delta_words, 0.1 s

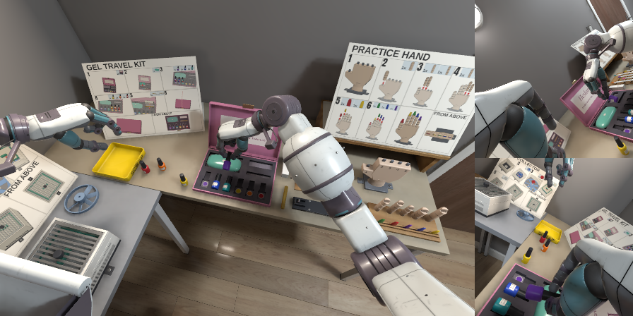R -28 623 462, -14 99 -4, -95 -12 28, 1, tips 21 43 153, 25 73 155, 9 56 78. L -358 478 410, 31 91 29, -67 42 -61, 19, tips 21 -30 153, 23 -85 155, 8 -54 93. Base. Head 13 54. Camera 742, 0 81 58, 100 0 0

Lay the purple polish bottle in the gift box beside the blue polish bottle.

R left 42 down 26 near 10 tipnear 10 ccw 2 tipleft 2 close 1t501509497i501491497m500500500 L right 1 tipaway 0 close 1t500500500i500501500m500499500 B500500500
